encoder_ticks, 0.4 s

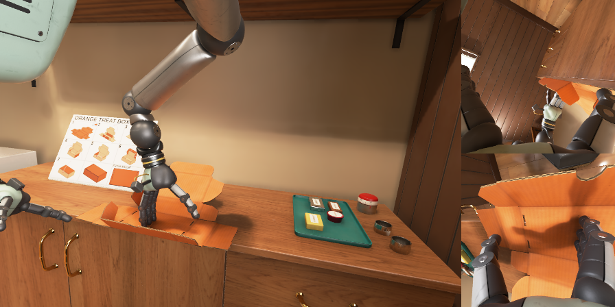R joints 86 1 -126 86 -72 -2 90, 451 -88 42, -2 -31 -95, 7 95 -31, 126, tips 0 -74 145, 23 73 146, 0 73 147, -23 73 147. L joints 51 68 -111 106 -11 29 -44, 302 163 43, -3 -87 -49, 94 14 -31, 126, tips 0 101 125, 23 -103 128, 0 -103 128, -23 -103 128. Torso joints 832. Base. Camera -112 -347 354, 96 17 -21, 19 -98 6
3024,2062,617,3030,1229,2022,3077,126,0,-74,145,23,73,146,0,73,147,-23,73,147,2625,2826,784,3253,1927,2381,1542,126,0,101,125,23,-103,128,0,-103,128,-23,-103,128,832,0,0,2048

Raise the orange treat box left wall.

3017,2045,609,3012,1219,2025,3079,126,0,-75,145,23,76,145,0,72,147,-23,72,147,2620,2740,779,3163,1958,2394,1569,126,0,103,124,23,-103,128,0,-103,128,-23,-103,128,832,0,0,2048
